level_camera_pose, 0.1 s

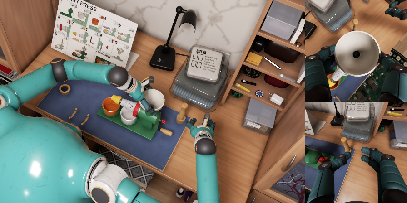R 293 1226 700, 9 61 79, 99 0 -12, 24, tips 0 -21 146, 12 20 146, -12 20 147. L 91 1194 773, 55 82 14, 25 0 -97, 93, tips 0 60 145, 12 -52 147, -12 -50 147. Base. Camera 1442, 7 84 54, 100 -8 0
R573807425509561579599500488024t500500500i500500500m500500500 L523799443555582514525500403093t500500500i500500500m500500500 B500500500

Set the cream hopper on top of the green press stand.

L523800443555582514525500403078t500488501i500510500m500509500
